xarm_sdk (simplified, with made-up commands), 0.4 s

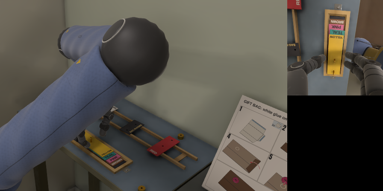R 494 -59 50, 0 -1 -100, -96 -27 0, 56, tips 0 -40 177, 15 38 178, -15 39 178. Base. Camera 90 -1007 775, 46 74 -48, 86 -51 4
arm.set_servo_cartesian([494.2, -58.5, 50.1, -180.0, -0.5, -74.6])
arm.set_gripper_position(313)
arm.move_thumb(0.0, -40.0, 176.9)
arm.move_index(15.2, 38.4, 178.2)
arm.move_middle(-15.2, 38.6, 177.7)
base.move(0.0, 0.0, 0.0)

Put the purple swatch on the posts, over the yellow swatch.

arm.set_servo_cartesian([503.0, -26.3, 73.7, -179.5, -0.5, -65.4])
arm.set_gripper_position(315)
arm.move_thumb(0.0, -40.3, 177.0)
arm.move_index(15.2, 38.6, 178.2)
arm.move_middle(-15.2, 38.7, 177.6)
